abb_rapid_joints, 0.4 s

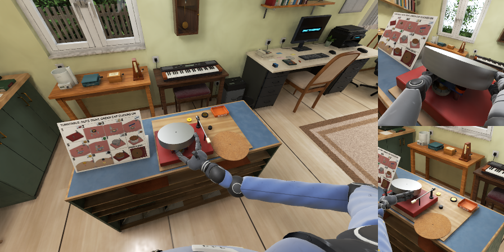R joints 25 50 -77 123 28 -23 118, 644 -28 968, 78 60 -21, 63 -77 14, 111, tips 0 -15 186, 15 120 159, -15 116 161. Torso joints 863. Base. Head -7 46. Camera 131 -19 1680, 69 -8 -72, -12 -99 -1
MoveAbsJ [24.7,50.1,-77.1,123.1,27.6,-22.6,117.9], vmax, fine, tool0;
g_MoveTo 110.6;
Set_thumb [0.0,-15.0,185.6];
Set_index [15.2,120.0,159.1];
Set_middle [-15.2,116.2,161.3];
Set_torso [863.1];
Set_base [0.0,0.0,0.0];
Set_head [-6.8,45.8];

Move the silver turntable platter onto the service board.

MoveAbsJ [26.1,50.2,-77.2,122.5,24.9,-21.8,119.4], vmax, fine, tool0;
g_MoveTo 105.9;
Set_thumb [0.0,-19.2,185.0];
Set_index [15.2,111.8,164.9];
Set_middle [-15.2,110.6,164.5];
Set_base [0.2,0.0,0.0];
